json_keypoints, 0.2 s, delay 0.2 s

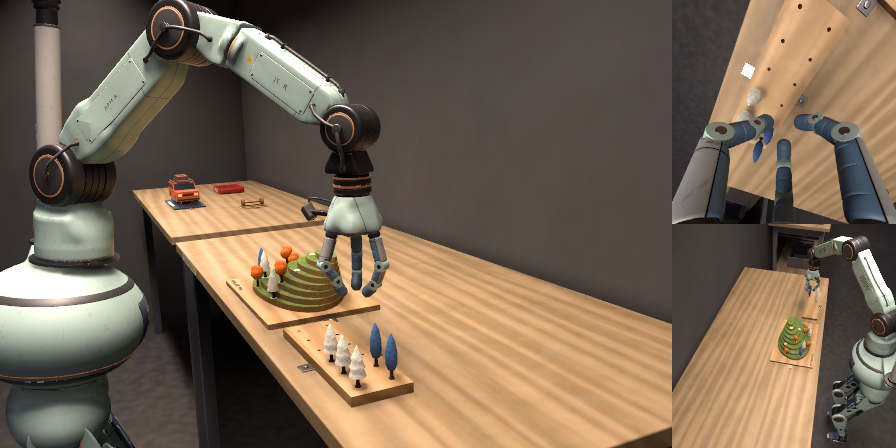R 384 -435 116, 0 1 -100, 100 1 0, 28, tips 0 -22 146, 19 11 146, -19 11 146. Base. Camera 0 -1280 397, 38 91 -19, 92 -39 -4
{"arm": {"points": [384.2, -435.7, 236.4, 359.7, -435.1, 116.5, 407.9, -434.8, 116.4], "thumb": [0.0, -22.1, 146.1], "index": [19.2, 11.0, 146.0], "middle": [-19.1, 11.1, 146.3]}, "base": [0.0, 0.0, 0.000]}

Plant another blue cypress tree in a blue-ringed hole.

{"arm": {"points": [385.2, -495.8, 186.7, 361.2, -497.0, 66.7, 409.2, -496.0, 66.7], "thumb": [0.0, -22.2, 146.1], "index": [19.3, 11.0, 146.0], "middle": [-18.4, 10.8, 146.3]}}
